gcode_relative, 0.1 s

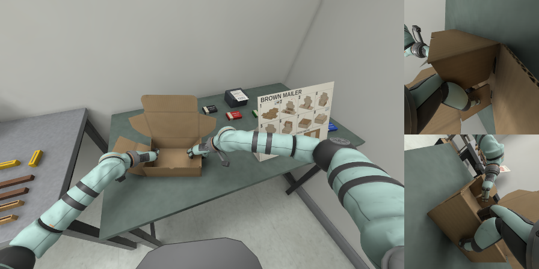R 495 -29 39, 23 7 -97, 13 99 10, 37, tips 13 17 104, 18 67 105, 4 66 105. L 541 176 42, 82 4 -58, 0 100 8, 0, tips 13 -32 104, 18 -41 105, 3 -41 104. Base. Head -5 42. Camera 129 -7 592, 67 -7 -74, -9 -100 1

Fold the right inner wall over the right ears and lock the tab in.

T1 G91 G1 X-0.5 Y-2.0 Z0.2 A1.7 B0.3 C0.6 S23.3
T1 M100 (thumb) -0.6 1.3 -0.4
T1 M100 (index) 0.0 -1.0 -0.1
T2 G91 G1 X0.0 Y-0.4 Z0.1 A0.0 B0.0 C0.0 S0.4
